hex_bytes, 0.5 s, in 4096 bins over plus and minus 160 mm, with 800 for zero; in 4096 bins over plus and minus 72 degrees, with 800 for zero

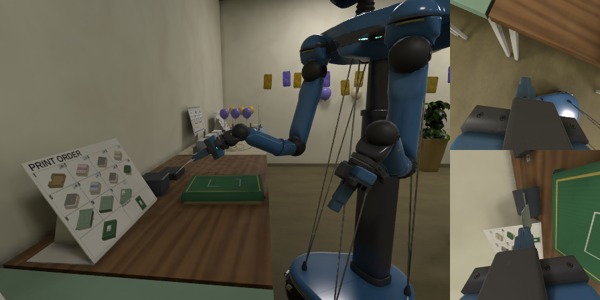R -137 236 1051, -88 47 6, 47 88 -3, 0. L 288 291 637, -51 86 -3, -6 0 100, 0. Base. Camera 395, -1 19 98, 100 4 0

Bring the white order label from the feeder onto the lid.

777AA346D800800800FFF800800800800800800FFF800800800
